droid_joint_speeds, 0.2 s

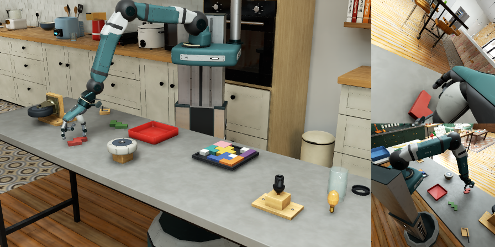R joints 52 72 87 -16 3, 450 -471 893, 3 2 -100, 59 -81 0, 49, tips 15 3 124, 15 91 125, 6 43 74. Torso joints 864. Base. Camera 2084 397 1561, -92 -20 -33, -21 98 -1

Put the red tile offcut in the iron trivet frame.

[-0.01, 0.13, -0.11, 0.01, -0.04, 0.49, 0.000, 0.000, 0.000, 0.000, 0.000, 0.000, 0.000, 0.000, 0.000, 0.000, 0.000, 0.000, 0.00]
